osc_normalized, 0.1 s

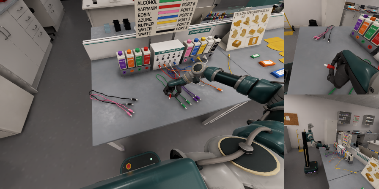R 412 -281 867, -37 26 -89, 60 80 -2, 2, tips 17 35 106, 18 58 107, 7 45 63, -10 43 56, -22 42 51. Base. Head -15 56. Camera 121 -24 1412, 54 -14 -83, -26 -97 0

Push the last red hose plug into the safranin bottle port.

[0.059, 0.015, 0.050, 0.001, 0.000, -0.140, 1.00, 0.000, 0.000, 0.000, 0.000, 0.000, 0.000, 0.000, 0.000, 0.000, 0.000, 0.000, 0.000, 0.000, 0.000, 0.000, 0.000, 0.000, 0.000, 0.000, 0.000]
